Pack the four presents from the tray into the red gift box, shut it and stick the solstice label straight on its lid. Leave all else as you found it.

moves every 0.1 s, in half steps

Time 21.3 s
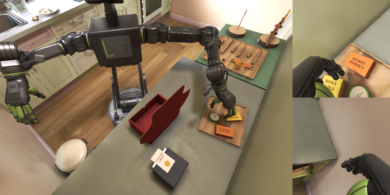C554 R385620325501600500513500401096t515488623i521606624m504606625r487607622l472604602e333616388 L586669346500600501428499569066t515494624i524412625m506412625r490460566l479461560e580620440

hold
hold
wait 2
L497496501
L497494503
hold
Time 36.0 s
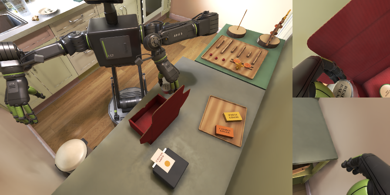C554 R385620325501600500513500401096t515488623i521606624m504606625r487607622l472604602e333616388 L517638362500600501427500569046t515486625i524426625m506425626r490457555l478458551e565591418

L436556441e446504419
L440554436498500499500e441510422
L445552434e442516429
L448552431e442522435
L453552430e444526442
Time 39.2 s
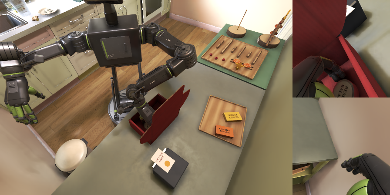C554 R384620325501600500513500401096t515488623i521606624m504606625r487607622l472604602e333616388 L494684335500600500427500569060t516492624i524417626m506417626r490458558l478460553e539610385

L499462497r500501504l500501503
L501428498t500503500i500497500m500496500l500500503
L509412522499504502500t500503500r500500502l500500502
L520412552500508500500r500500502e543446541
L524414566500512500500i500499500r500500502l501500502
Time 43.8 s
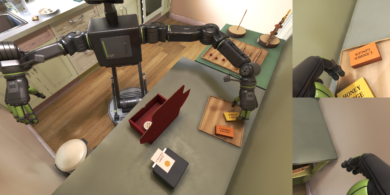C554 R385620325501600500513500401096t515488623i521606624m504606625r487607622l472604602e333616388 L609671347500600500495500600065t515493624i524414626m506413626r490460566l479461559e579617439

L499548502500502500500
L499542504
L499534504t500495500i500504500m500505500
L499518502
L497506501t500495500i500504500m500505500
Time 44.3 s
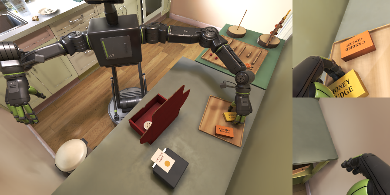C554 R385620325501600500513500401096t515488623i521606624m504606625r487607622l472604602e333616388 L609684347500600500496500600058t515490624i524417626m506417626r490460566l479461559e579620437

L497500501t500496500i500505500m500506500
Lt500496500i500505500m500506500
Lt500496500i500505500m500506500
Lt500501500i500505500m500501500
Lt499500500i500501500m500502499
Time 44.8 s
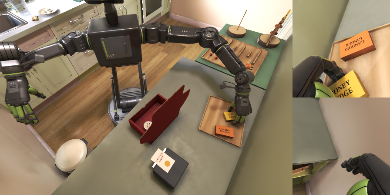C554 R385620325501600500513500401096t515488623i521606624m504606625r487607622l472604602e333616388 L609684347500600500496500600049t515487625i524423626m506423626r490460566l479461559e579620437

Lt500494500i500501500m500503499r500500499l500499499
Lt500491499i500502499m500504499r500500497l501500497
Ll501500497
Lt500492499i500504499m500505499r500500497l501500497
L499496502r500500497
Ll500500498
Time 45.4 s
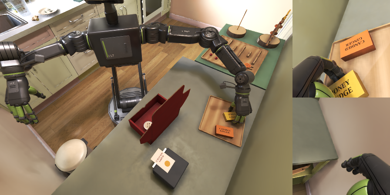C554 R385620325501600500513500401096t515488623i521606624m504606625r487607622l472604602e333616388 L609684347500600500496500600046t515485624i524423625m506424625r490460562l479461556e579620437

Lt501493499r500500497l500500498
hold
hold
L504460499i499503500r499499499l500499499
L507424498
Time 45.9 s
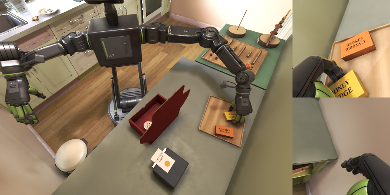C554 R385620325501600500513500401096t515488623i521606624m504606625r487607622l472604602e333616388 L609684347500600500496500600046t516485624i524424625m506424625r491460559l479461554e579619437

L492402506500498500500
L469398515500494500500r500499499l500499499e504470536
L446408526500490500500
L428426536500486500500
L421436538500482500500
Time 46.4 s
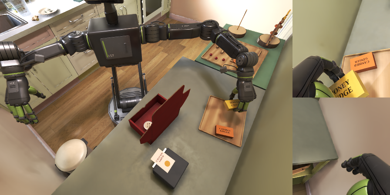C554 R385620325501600500513500401096t515488623i521606624m504606625r487607622l472604602e332616388 L602659351500600500490500600046t516485624i523424625m506424625r490458558l478459552e581615449

L422436536500482500500
L420436535502484501500
L419438537501484503500
L417440537499484502500
L417442537500482500500
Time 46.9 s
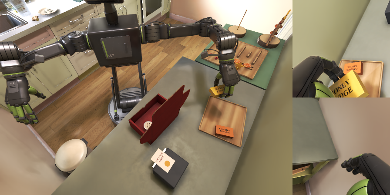C554 R385620325501600500513500401096t515488623i521606624m504606625r487607622l472604602e333616388 L579641361500600499473501596046t516485624i523424625m506424625r490458558l478459552e581617457

L411444535502482501500
L408450533501482503500
L405454530501482503500
L401460529501482503500e493456466
L393472522502482501500
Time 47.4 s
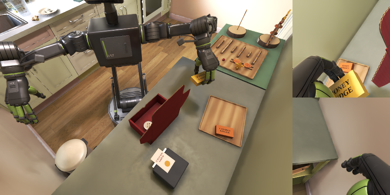C554 R385620325501600500513500401096t515488623i521606624m504606625r487607622l472604602e333616388 L557629369500600499457501590046t516485624i523424625m506424625r490458558l478459552e580611453

L390486512502480501500
L389508495501480503500t499493500
L395528480501482503500
L404546471502482501500e460446408
L415558464501482503500e455458406
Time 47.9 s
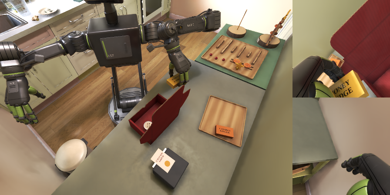C554 R385620325501600500513500401096t515488623i521606624m504606625r487607622l472604602e333616388 L526633368501600500440501580046t515485625i523424625m506424625r490458558l478459552e573595432

L431568456499486502500e454478409
L446576454499488502500e455496416
L455580452499488502500
L462580453499490502500
L467568461500492500500
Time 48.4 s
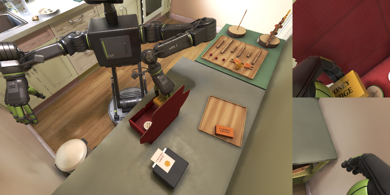C554 R385620325501600500513500401096t515488623i521606624m504606625r487607622l472604602e333616388 L511654355500600500431500572046t515485625i523424625m506424625r490458558l478459552e561594408

L475550470498494499500
L486526485
hold
L501498503
hold
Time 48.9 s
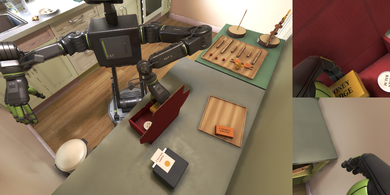C554 R385620325501600500513500401096t515488623i521606624m504606625r487607622l472604602e332616388 L507661351500600500429500570046t515485625i523424625m506424625r490458558l478459552e557597402

hold
hold
hold
L503498503
hold
Lt501493499i500503500
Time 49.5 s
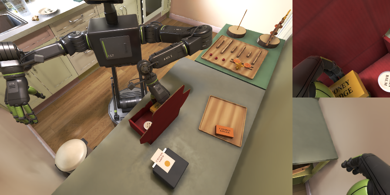C554 R385620325501600500513500401096t515488623i521606624m504606625r487607622l472604602e332616388 L508661351500600500429500570046t515485625i523424625m506424625r490458558l478459552e557597402

hold
hold
L503522499
L503548497500502500500e498520489
L503560497e495526485
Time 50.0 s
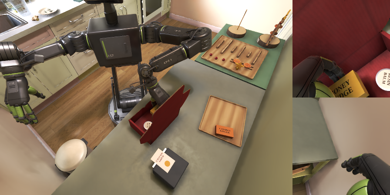C554 R385620325501600500513500401096t515488623i521606624m504606625r487607622l472604602e332616388 L508668350500600500429500571046t516485624i524424626m506424625r490458558l478459552e557600401

L502560501e495530485
L501552503e496526488
L501536503t500495499i500502499m500503499
L501518503t500498500i500501500m500501500
L501506503t500501500i500499500m500499500
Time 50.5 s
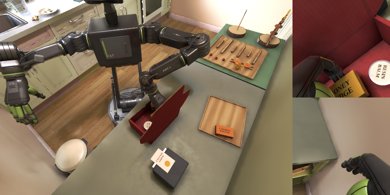C554 R385620325501600500513500401096t515488623i521606624m504606625r487607622l472604602e332616388 L508679350500600500429500571047t515486624i524423625m506424626r490458558l478459552e556605398

Lt500503500i500497500m500497500
Lt500505500i500495500m500495500
Lt500505500i500494500m500494500r500500503l500501503
Lt500502500i500496500r500500504
Lr500501503
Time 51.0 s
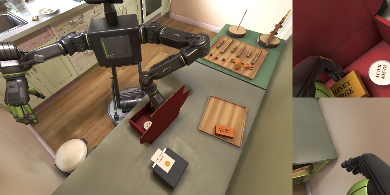C554 R385620325501600500513500401096t515488623i521606624m504606625r487607622l472604602e332616388 L508679350500600500429500571058t515491624i524417625m506417626r490458560l478460554e556606398

Lt500499500r500500502l500500502
Lr500500503
Ll500500502
Lr500500502
Lr500500502l501500502
L502494501
L503464499r500501501
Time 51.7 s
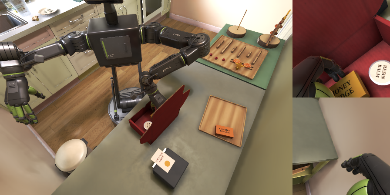C554 R385620325501600500513500401096t515488623i521606624m504606625r487607622l472604602e332616388 L508679350500600500429500571058t515490624i524417625m506417626r490459565l479460558e556605398

L502430501t500506500i500494500m500494500r500501501l500501501
L495412515t500517500i500482500m500482500e502452520
L486406529500498500500t500518500i500482500m500482500
L481402536500496500500t500512499
L480404539502494501500
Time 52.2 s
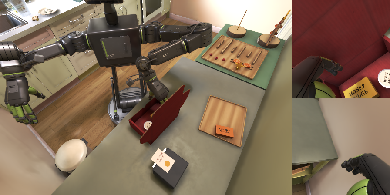C554 R385620325501600500513500401096t515488623i521606624m504606625r487607622l472604602e332616388 L506656354500600499428501570096t515508624i524397625m506398626r490460566l478461559e556594403

L479406541502494501500
L479406541e481434525
L485402537500496500500e476412543
L493398532500492500500e477414553
L510394520502492501500e485430560
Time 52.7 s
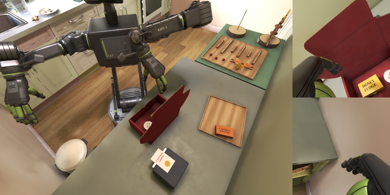C554 R385620325501600500513500401096t515488623i521606624m504606625r487607622l472604602e332616388 L501630364500600499425501566096t515509624i524397625m506397626r490460566l478461559e551575413

L530396506502492501500e496452558
L553408487500492500500e503466552
L570422470500492500500e509484539
L580438460500492500500e514500520
L586450456500490500500e514508507
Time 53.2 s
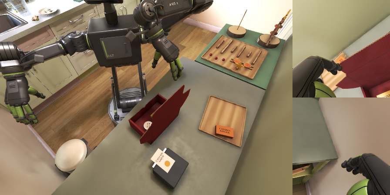C554 R385620325501600500513500401096t515488623i521606624m504606625r487607622l472604602e333616388 L513608360500600500420499560096t515509624i524397625m506397626r490460566l478461559e552568424

L589462453498490499500e513512500
L591476454499490497500e512516496
L593494454499490497500e512518491
L591510454498488499500e513520488
L590526455498488499500e514524486
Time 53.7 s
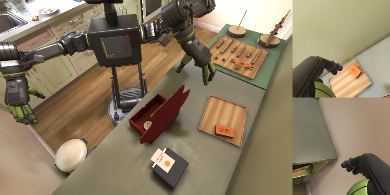C554 R385620325501600500513500401096t515488623i521606624m504606625r487607622l472604602e332616388 L540602345500600500414499552096t515509624i524397625m506397626r490460566l478461559e556572423

L587538458498490499500e515530482
L582550461498490499500e519538481
L575558467498490499500
L569568473498490499500
L562576480501490498500
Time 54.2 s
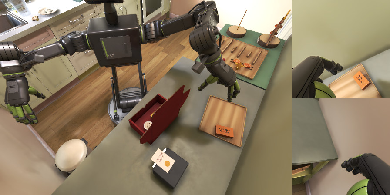C554 R385620325501600500513500401096t515488623i521606624m504606625r487607622l472604602e332616388 L562617335499600500410499543096t515509624i524397625m506397626r490460566l478461559e561582419

L557580484501490498500
L556582486498492499500
L554582485498492499500e512534489
L552584484498490499500e510540484
L550584486498492499500e510550482
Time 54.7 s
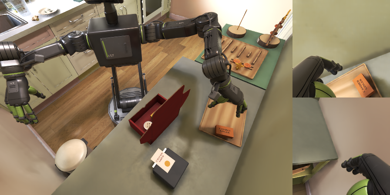C554 R385620325501600500513500401096t515488623i521606624m504606625r487607622l472604602e332616388 L577640330500600500406500535096t515509624i524397625m506397626r490460566l478461559e565592415

L549586488500492500500
L548586489500492500500
L546582489498492499500
L539570491498492499500
L530554494
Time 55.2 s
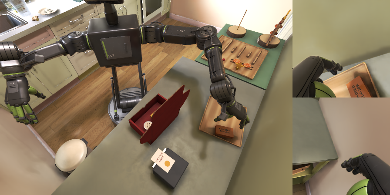C554 R385620325501600500513500401096t515488623i521606624m504606625r487607622l472604602e333616388 L590663326499600500404499528096t515509624i524397625m506397626r490460566l478461559e566604410

L516528497
L504506501501498498500
L497496501
hold
L499500502
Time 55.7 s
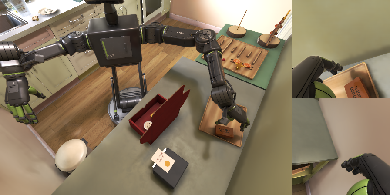C554 R385620325501600500513500401096t515488623i521606624m504606625r487607622l472604602e332616388 L592667326500600501404500526096t515509624i524397625m506397626r490460566l478461559e565607409

L499522502e498504495
L499544502e498512495
L499552502e498522493
L501550503e498524493
L499544502497500501500e498518493
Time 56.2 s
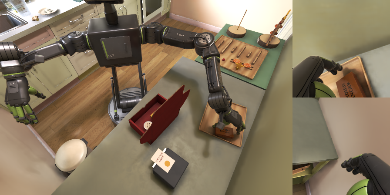C554 R385620325501600500513500401096t515488623i521606624m504606625r487607622l472604602e332616388 L592678326500600501404500526096t515509624i524397625m506397626r490460566l478461559e565610407

L499534502t500494500i500504500m500504499
L499520502
L499506502t500495500i500504500m500505500
Lt500495500i500504500m500506501
L499498502t500494500i500505500m500506500
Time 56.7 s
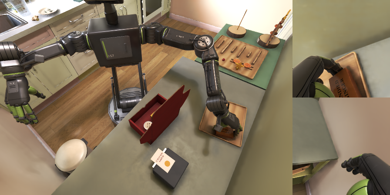C554 R385620325501600500513500401096t515488623i521606624m504606625r487607622l472604602e332616388 L592684326500600500404500526085t515503624i524402626m506402625r490460566l478461559e565612407

Lt500494500i500504500m500505500
L499498502t500497500i500499500m500501500
L499498502t500492501i500501500m500502500r500500498l501500499
Lt500491501i500503500m500503500r500500497l501500497
L499492502t500491501i500504501m500505500r500500497
L502462501r500500497l501500497
L502426501r500500497
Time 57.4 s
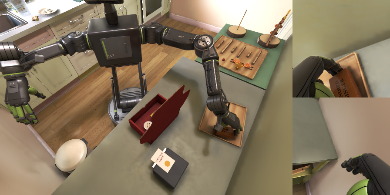C554 R385620325501600500513500401096t515488623i521606624m504606625r487607622l472604602e332616388 L592683326500600500404500526078t516498624i524405626m506405625r490460563l479461557e565611407

L497400503r500500497l500500498
L488392511e502454518
L472396524500504500500r500499498l500499498e509452529
L458404536500508500500e514456539
L448414545500508500500
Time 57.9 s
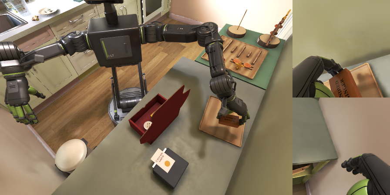C554 R385620325501600500513500401096t515488623i521606624m504606625r487607622l472604602e332616388 L587654330500600499404500529078t515499624i524405626m506405625r490459559l479460553e567600415

L442420550502508501500r499499498l500499499
L440422551502510501500
L437426552500512500500
L436432556500510500500
L433436559502510501500e504476536
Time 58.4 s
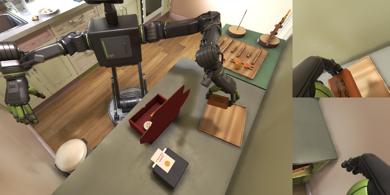C554 R385620325501600500513500401096t515488623i521606624m504606625r487607622l472604602e333616388 L570634344501600499408501538078t515499624i524405626m506405625r490459557l478459552e571594427

L424446560502510501500e501476528
L417458562501508503500e499480521
L412472562501506503500e497482514
L408480561e494480506
L402488555502504501500e487476495
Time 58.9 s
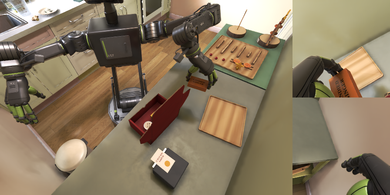C554 R385620325501600500513500401096t515488623i521606624m504606625r487607622l472604602e332616388 L548624360500600499410501544078t515499624i524405626m506405625r490459557l478459552e571588433

L397498546502508501500e476462489
L392516530502510501500e466452477
L394534511501510503500e458458458
L401552491501512503500e454472439
L411562471499514502500e449486427
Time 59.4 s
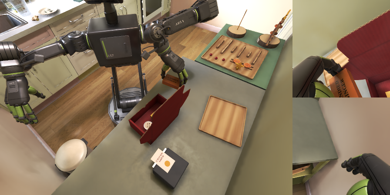C554 R385620325501600500513500401096t515488623i521606624m504606625r487607622l472604602e333616388 L521631366500600500414500552078t515499624i524405626m506405625r490459557l478459552e561578424

L422566456499514502500e449498423
L432564446499514502500e448508424
L444562438500514500500e454522426
L449564433500516500500e458536428
L455562429499516502500
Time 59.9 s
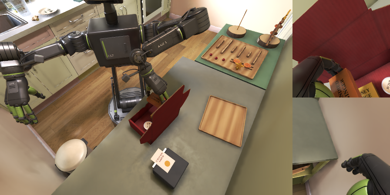C554 R385621325501600500513500401096t515488623i521606624m504606625r487607622l472604602e333616388 L504647352501600500421500562078t515499624i524405626m506405625r490459557l478459552e548582403

L459560428499514502500
L464552439498512499500
L472540452498510499500
L486522474497506501500
hold
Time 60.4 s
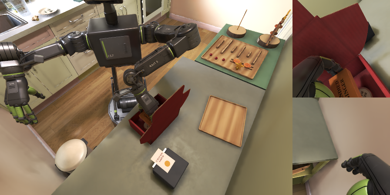C554 R384621325501600500513500401096t515488623i521606624m504606625r487607622l472604602e332616388 L494661336501600501429500570078t515499624i524405626m506405625r490459557l478459552e539590391

hold
L501496503
L500500500
L501522498500498500500
L501546498
